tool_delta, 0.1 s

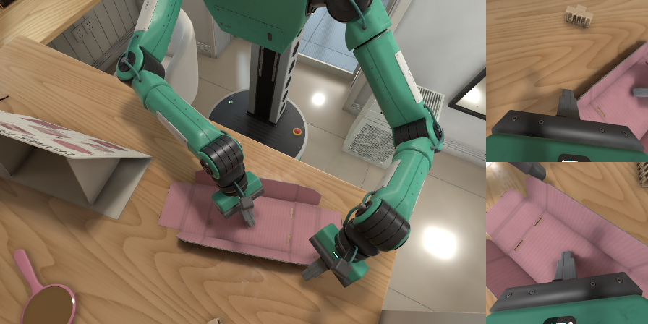R 27 689 188, 31 86 -42, -80 0 -59, 0. L 156 665 62, -48 81 -32, -55 1 84, 0. Base. Camera 707, 1 89 46, 100 -2 0

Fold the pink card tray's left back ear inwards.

R496502511500499500500 L478524489500500499500 B500500500
